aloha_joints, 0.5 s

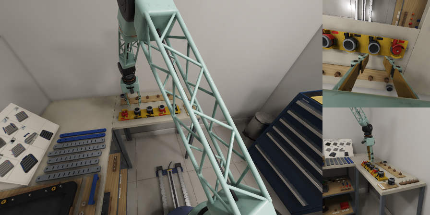R joints -19 48 93 -5 31 24, 872 278 103, 14 0 -99, 1 100 0, 61. Torso joints 145. Base. Camera 61 195 780, 73 -13 -68, -17 -99 0
[-0.338, 0.835, 1.629, -0.094, 0.545, 0.421, 0.34, 0.145, 0.000, 0.000, 0.000]

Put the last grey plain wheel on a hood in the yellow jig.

[-0.363, 0.969, 1.302, -0.103, 0.692, 0.439, 0.34, 0.145, 0.000, 0.000, 0.000]
